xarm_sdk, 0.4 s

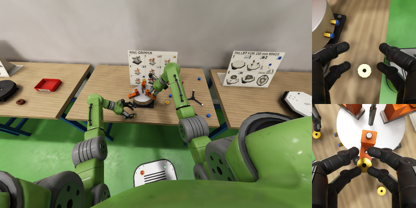R 592 -93 165, 27 39 -88, 82 -57 0, 12, tips 18 -15 145, 18 13 144, -18 13 144, -18 -12 144. L 510 71 72, -6 -75 -66, -100 8 0, 46, tips 18 31 147, 18 -31 147, -18 -31 147, -18 31 147. Base. Camera 103 -14 741, 55 -12 -83, -21 -98 0
right.set_servo_cartesian([591.9, -92.7, 165.1, -179.8, -27.9, 55.0])
right.set_gripper_position(80)
right.move_thumb(18.3, -14.6, 145.0)
right.move_index(18.4, 13.3, 144.1)
right.move_middle(-18.4, 12.8, 144.3)
right.move_ring(-18.4, -12.3, 144.2)
left.set_servo_cartesian([509.7, 70.7, 72.1, 179.6, -48.6, -94.3])
left.set_gripper_position(309)
left.move_thumb(18.0, 31.0, 147.1)
left.move_index(18.4, -30.9, 146.8)
left.move_middle(-18.4, -30.7, 146.6)
left.move_ring(-18.4, 30.8, 146.7)
base.move(0.0, 0.0, 0.0)

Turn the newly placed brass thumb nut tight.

right.set_servo_cartesian([590.5, -95.3, 165.5, -180.1, -11.6, 55.0])
right.set_gripper_position(126)
right.move_thumb(18.3, -17.6, 146.1)
right.move_index(18.4, 17.4, 146.3)
right.move_middle(-18.4, 17.9, 146.4)
right.move_ring(-18.4, -17.3, 146.4)
left.set_servo_cartesian([509.5, 70.6, 72.3, 179.6, -48.6, -94.3])
left.set_gripper_position(310)
left.move_thumb(18.0, 31.1, 147.0)
left.move_index(18.4, -30.8, 146.7)
left.move_middle(-18.4, -30.7, 146.5)
